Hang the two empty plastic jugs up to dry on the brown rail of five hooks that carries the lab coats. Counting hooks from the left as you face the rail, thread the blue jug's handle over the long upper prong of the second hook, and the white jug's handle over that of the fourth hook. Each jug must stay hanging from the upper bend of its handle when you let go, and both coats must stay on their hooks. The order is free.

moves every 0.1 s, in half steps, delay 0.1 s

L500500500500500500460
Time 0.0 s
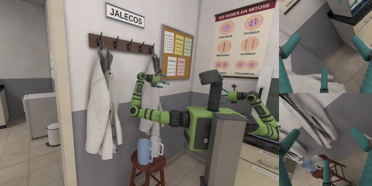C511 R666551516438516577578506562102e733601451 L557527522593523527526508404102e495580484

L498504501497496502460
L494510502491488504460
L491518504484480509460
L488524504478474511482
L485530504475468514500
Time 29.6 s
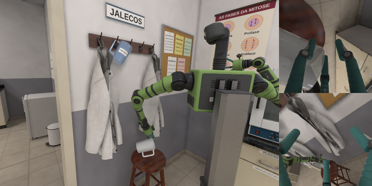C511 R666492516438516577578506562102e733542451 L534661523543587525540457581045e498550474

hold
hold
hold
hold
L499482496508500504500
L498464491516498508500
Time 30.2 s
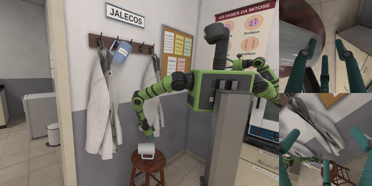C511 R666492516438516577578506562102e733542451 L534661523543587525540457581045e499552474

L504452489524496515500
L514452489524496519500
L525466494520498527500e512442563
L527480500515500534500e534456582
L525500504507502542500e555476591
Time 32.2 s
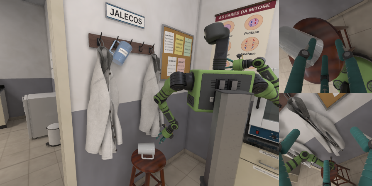C511 R666492516438516577578506562102e733542451 L551665524448581527569521569045e545559503

L504512489493502528500e545548466
L503510490495502524500e540538470
L502506493e526526481
hold
L500500500500500503500
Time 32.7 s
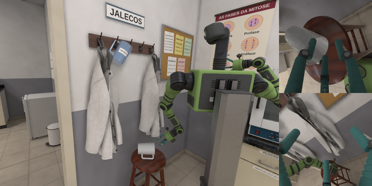C511 R666492516438516577578506562102e733542451 L552668522433570524564539566045e555569496

hold
L500500500500500500500
hold
hold
L482508503
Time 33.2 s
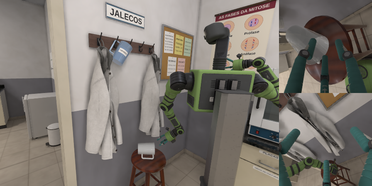C511 R666492516438516577578506562102e733542451 L552668522432569524564540566045e555569496

L465518506e479514486
L450526510e472520476
L446526511e471522474
L446526511
L447524510
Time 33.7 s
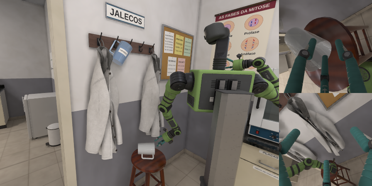C511 R666492516438516577578506562102e733542451 L545671523432569524564540566045e551572493

L453520508
L455516504
L460512503
L464510502
L476506501
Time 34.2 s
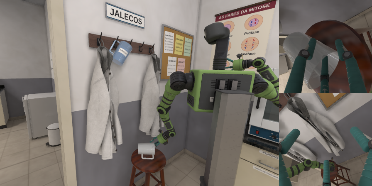C511 R666492516438516577578506562102e733542451 L535676525432569524564540566045e548574490

hold
hold
hold
L500500500500500500460
L500500500500500500460
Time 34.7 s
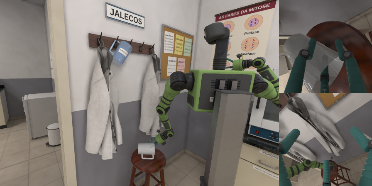C511 R666492516438516577578506562102e733542451 L531676525432569524564540566045e547575489

L500500500500500500460
hold
hold
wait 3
L500472500502498499500
L501444502503496498500
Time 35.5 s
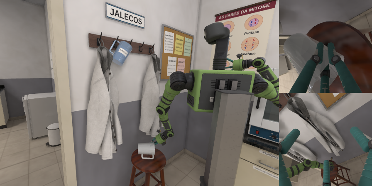C511 R666492516438516577578506562102e733542451 L531676525432569524564540566011e547575489

L501418504510488493500
L504412505514478489500
L505406504521470484500
L508402504524466482500
L508394504526464481500e432434516
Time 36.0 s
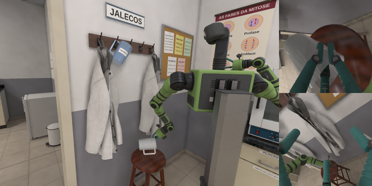C511 R666492516438516577578506562102e733542451 L532661525434572523559530575011e533563496

L508390504526464481500
L508384507526464481500
L508382507526464481500
L506376508526464481500
L506374508526464481500
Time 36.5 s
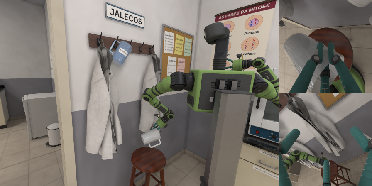C511 R666492516438516577578506562102e733542451 L534637526440578521540506592011e517549497

L503372510527464480500
L503370510527466480500e450438480
L500368513527466480500e453438478
L500368513527466480500e458440477
L498368511527466480500e461442474
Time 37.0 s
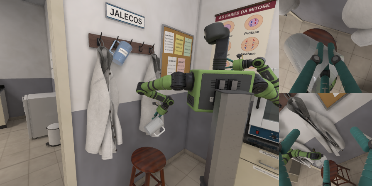C511 R666492516438516577578506562102e733542451 L535610528448582523513482597011e505535493

L498368511527468480500
L496368511527468480500
L496368511527468480500
L493370510529468478500
L493370510529468478500
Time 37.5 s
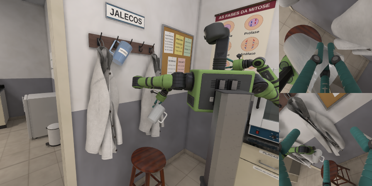C511 R666492516438516577578506562102e733542451 L535581531455585528485462591011e497524486

L492370509529470478500
L490370507529470478500
L489370506532470479500
L488372504532470479500
L487372502532470479500e491462482
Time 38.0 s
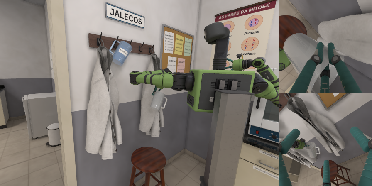C511 R666492516438516577578506562102e733542451 L533552532462584538458448574011e493515481

L487372502530470477500e492460483
L486372501530470477500e495454484
L486374501530472477500e497452482
L483376498530472477500e498446477
L483376498532472476500e498446474
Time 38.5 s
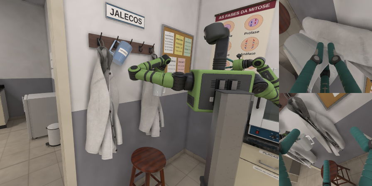C511 R666492516438516577578506562102e733542451 L530527533466581548436443552011e491506477

L482376496532472476500e500446473
L481378494532472476500e504446475
L481380494530472477500e505448476
L478382494532472476500e508450477
L478384494532472476500e510450477
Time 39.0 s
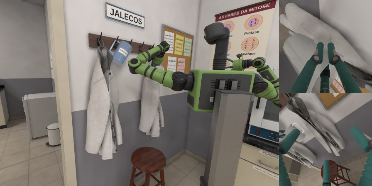C511 R666492516438516577578506562102e733542451 L526498532469573560417448520011e492494471

L476388495532472476500e510454477
L476392495530470477500e514454482
L474396495530470477500e514458485
L475400496529470476500e516460488
L473406498529470476500e516464491
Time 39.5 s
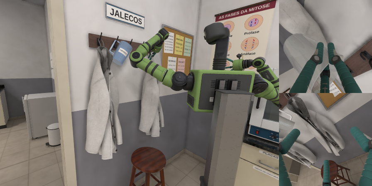C511 R666492516438516577578506562102e733542451 L521473531467564569408463490011e494484467

L471416502529470476500e518468494
L470424503528468477500e518472497
L470436507524470479500
L473446508521472482500
L478460507518478484500
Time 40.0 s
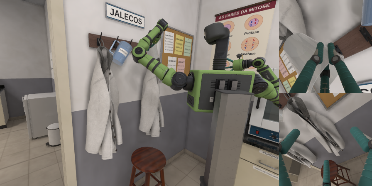C511 R666492516438516577578506562102e733542451 L515456531462557573408483465011e498477466

L484470505515482486500
L490482503
hold
hold
hold
